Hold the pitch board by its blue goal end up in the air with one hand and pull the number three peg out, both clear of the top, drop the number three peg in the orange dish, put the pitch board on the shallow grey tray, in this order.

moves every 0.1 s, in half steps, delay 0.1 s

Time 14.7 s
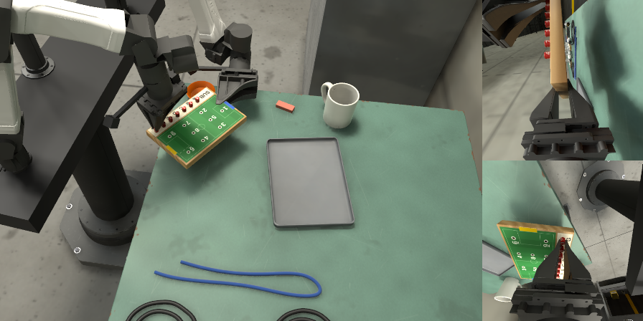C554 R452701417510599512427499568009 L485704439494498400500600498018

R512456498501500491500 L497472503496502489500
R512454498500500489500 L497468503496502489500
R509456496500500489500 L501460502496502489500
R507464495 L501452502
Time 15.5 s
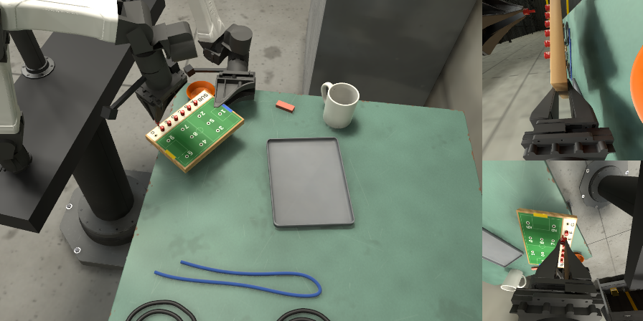C554 R454693417514598513427501569009 L484707440494502400502600502018

hold
R498488511504502494500 L518436491491496486500
R496492529508504493500 L536426482490488485500
R499498548515508488500 L562414472490478485500
R501506566522510483500 L584402462491470482500
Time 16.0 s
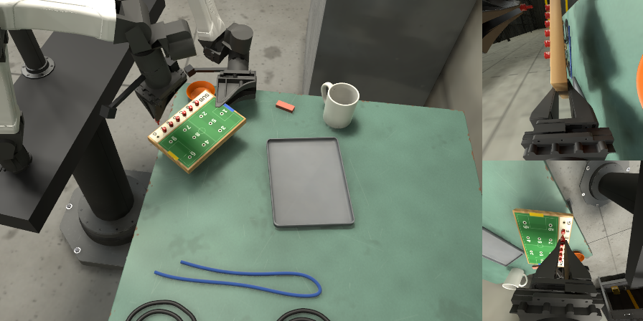C554 R454693421517597515429501570009 L487706439499503400503600503018

R508516578526514479500 L595388456492464478500
R517522585530516478500 L600378452491460476500
R525524591531516475500 L600382448490460478500
R529526594531516475500 L599388446490462478500
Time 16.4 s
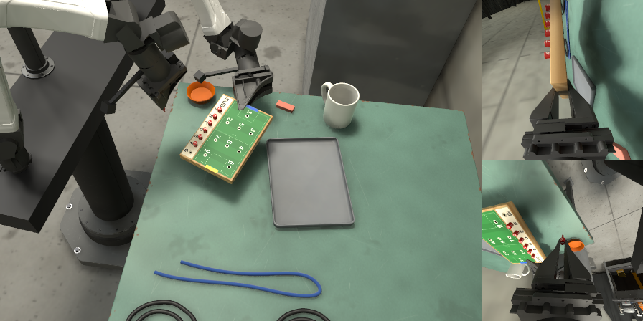C554 R456697435531591529436497577009 L504701432524509403505599510018

R533538594528518479500 L599384446489462476500
R538550595525518482500 L599384446487462477500
R543558597523516483500 L596394447488462479500
R542562595522514483500 L591404451489462481500
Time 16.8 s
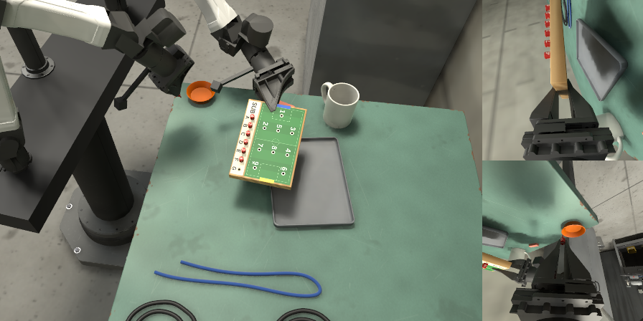C554 R463703451546580539444492583009 L521692425547510412508598515018

R531562578517512487500 L574410459487468481500
R522560560512510491500 L558406466485476482500
R511558536507506495500 L536402471482486481500
R504554518 L519396478
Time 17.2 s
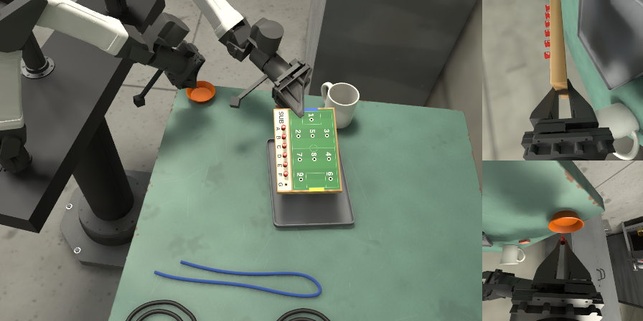C554 R471713468558568545450486586009 L536691418567514427505597523018

R498546505500502500500
R496536501
hold
L505396485
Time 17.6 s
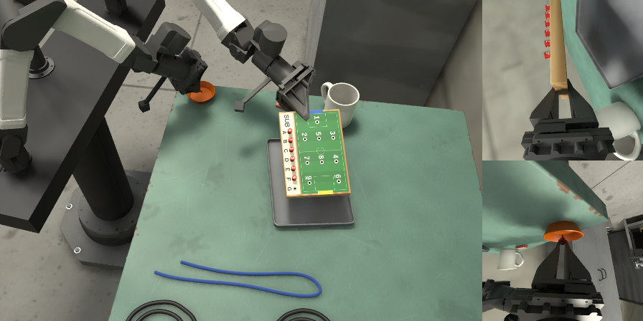C554 R472719469559567545451486586009 L537691418568514428505597524018

hold
L503396486
R496514500499502503515
hold
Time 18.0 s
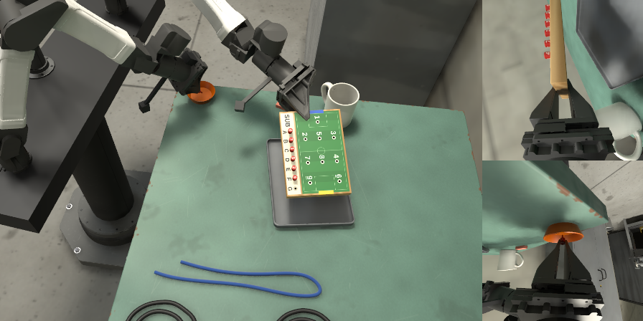C554 R472719469559567545451486586009 L538690418568514428505597524018

hold
hold
hold
hold
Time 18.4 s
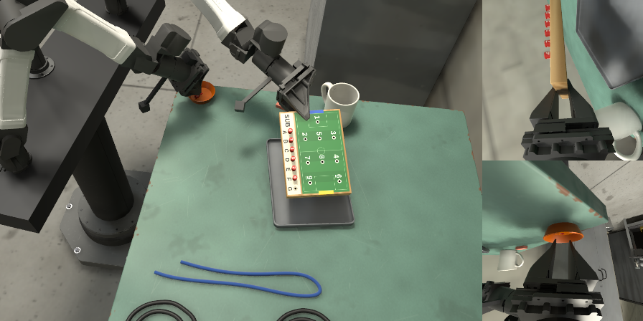C554 R472719469559567545451485586024 L538690418568514428505597524018

R495500498 L503404484473502480500
R495486498500500500500 L504412482471500481500
R492470496 L504430477470500481500
R492454495 L505444473470500481500
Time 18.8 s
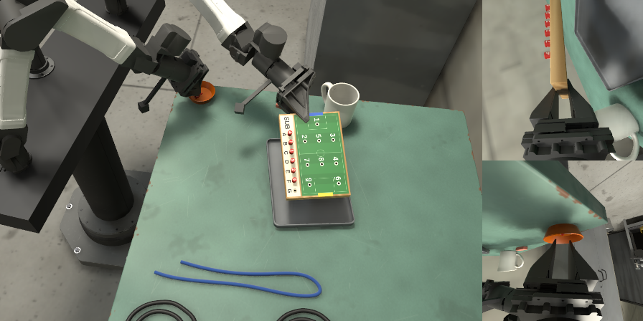C554 R471719469558568545451485586024 L537693417568515429504597523018

R487448481499502498500 L505448473470500481500
R479450465496502501505 L506442476470500481500
R465460441492502507500 L508426480
R454468417490504512506 L508412480468500478508
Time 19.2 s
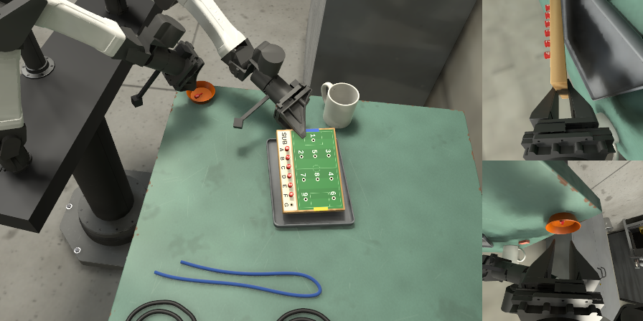C554 R468709463558569543452487587029 L537706415568517429501597524018

R443476406487506518500 L508410482471500479500
R438478403485508518504 L508416482477500483517
R435476400485508518500 L507420485487500483500
R437476400487506518504 L505436485499498485509
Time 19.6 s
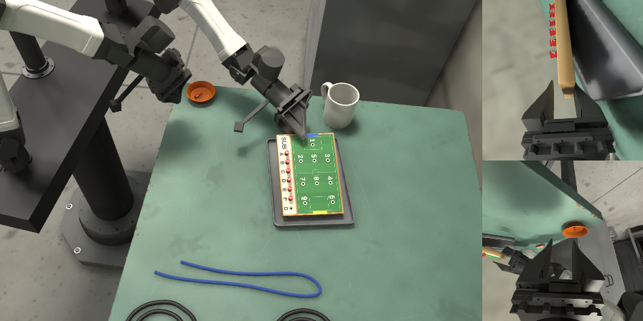C554 R458705445552579533458490590038 L537705414568515429502597523035

R436476398487506518500 L506452487512496487500
R438476402487508518504 L507454485519496489508
R438474403487508518500 L506466483524494489500
R440470403489506517504 L509476484526494488506
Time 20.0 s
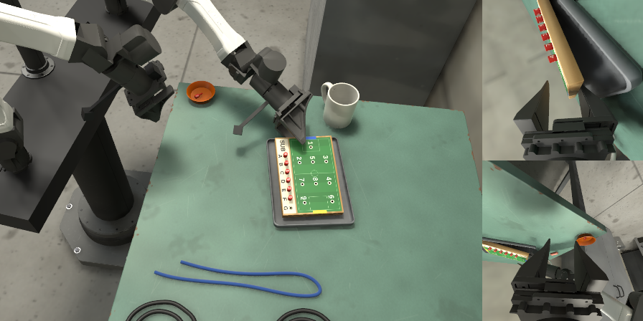C554 R449700428546585524464494593046 L537711414570528434501592539052

R440470403489506515500 L508480488524494489500
R442468407487508516503 L509486496518496491500
R453470419488508513500 L510484509510496492500
R467472435490506508500 L511480517504498492500
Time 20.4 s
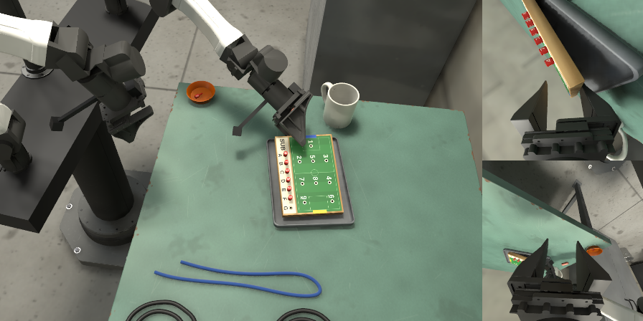C554 R437696409536592513469498595053 L538710414572536441502585553058

R479478456493504503500 L503480520500500496500
R492484478 L504464522498500494500
R498488488 L507438519495500491500
L505440519497500493500
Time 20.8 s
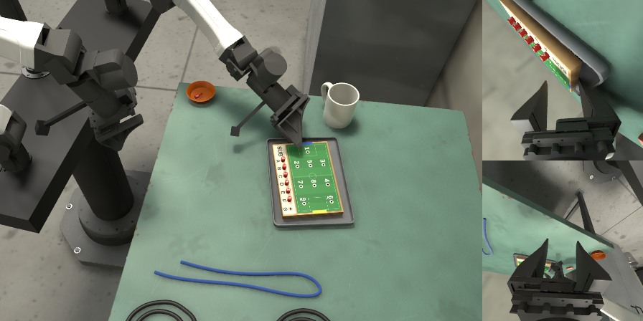C554 R433694402533594510471500596053 L537714419571541443499582558058

L496436518499502496500
L485432518499502498500
L475424518499500498500
R500490496 L467416519
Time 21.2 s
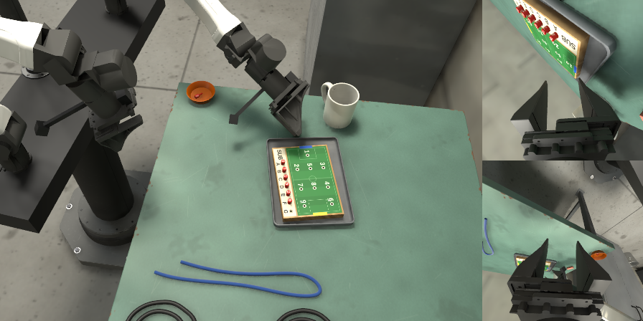C554 R433694402533594510471500596053 L534705422571541443500582558058

L467412521
L466416517
L468432512500500500500
L473448508
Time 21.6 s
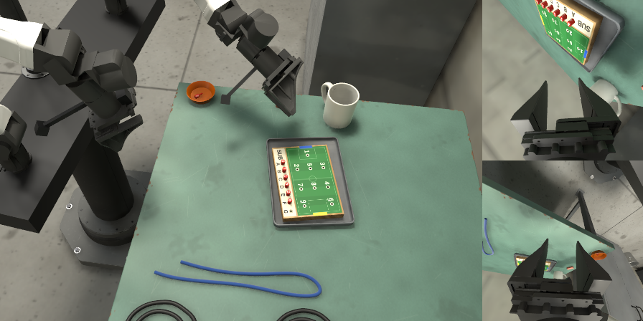C554 R433694402533594510471500596053 L530693425572540443500582558058

L482466504
L491478504500498500500
hold
hold
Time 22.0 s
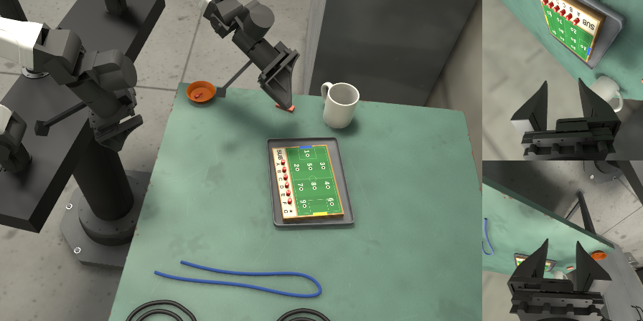C554 R433694402533594510471500596053 L528690426572540443500582558058

hold
hold
hold
hold
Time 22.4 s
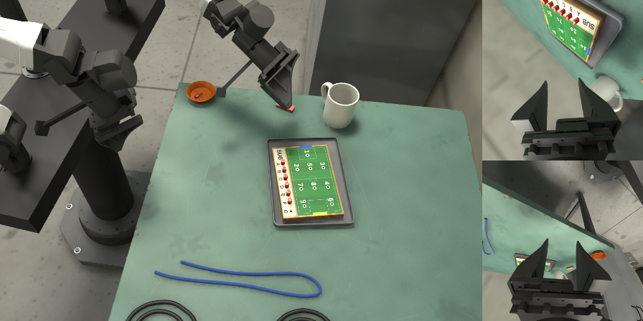C554 R433694402533594510471500596053 L528690426572540443500582558058

hold
hold
hold
hold
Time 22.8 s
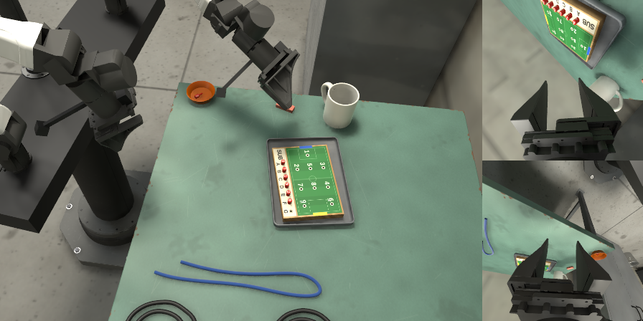C554 R433694402533594510471500596053 L528690426572540443500582558058

done
